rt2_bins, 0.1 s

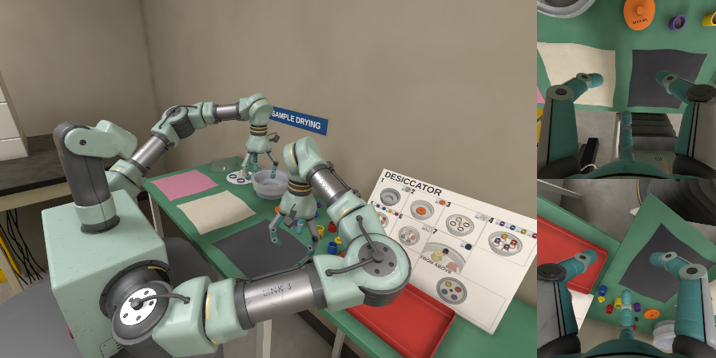R 419 -178 167, 0 0 -100, 0 100 0, 81, tips 0 -54 147, 39 23 147, -39 23 147. L 547 143 210, 0 0 -100, 55 -84 0, 81, tips 0 54 147, 39 -23 147, -39 -23 147. Base. Camera -6 -549 616, 59 68 -44, 76 -65 3

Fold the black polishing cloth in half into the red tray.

0 129 129 126 128 128 128 127 128 131 128 126 127 128 130 127 128 125 127 124 128 128 143 127 128 125 128 126 129 128 130 129 128 128 128 128
